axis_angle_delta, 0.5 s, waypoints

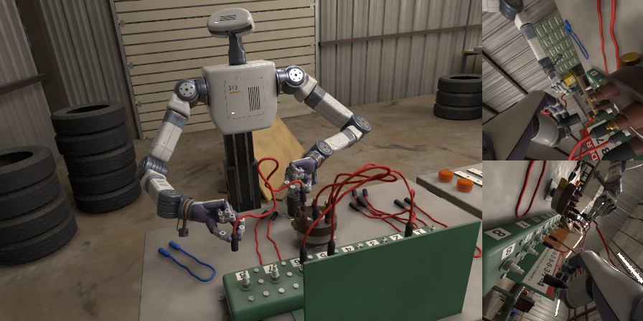R 695 -196 187, 95 25 -17, -25 97 3, 12, tips 14 32 124, 25 60 125, 6 59 125, -10 43 56, -22 41 51. L 567 51 204, 97 -18 -15, 17 98 -4, 13, tips 14 -34 125, 24 -61 125, 6 -62 126, -10 -43 56, -22 -42 51. Base. Camera 1391 -294 674, -91 18 -37, 23 97 -9

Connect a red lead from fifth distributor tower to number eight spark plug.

right position: 3.6 1.1 -2.6; rotation: 0.98 0.10 0.17 0.1; gripper: 0.0; thumb: 0.3 1.8 -0.6; index: -0.2 -0.8 -0.2; middle: -0.1 -1.0 -0.5; ring: 0.0 0.0 0.0; little: 0.1 -0.1 0.1
left position: 0.7 0.0 -2.5; rotation: -0.94 0.30 0.19 5.1; gripper: 0.0; thumb: 0.4 -1.9 -0.7; index: -0.1 0.9 -0.3; middle: -0.1 0.9 -0.4; ring: 0.0 0.0 0.0; little: 0.0 0.0 0.0
base: 0.0 0.0 0.0
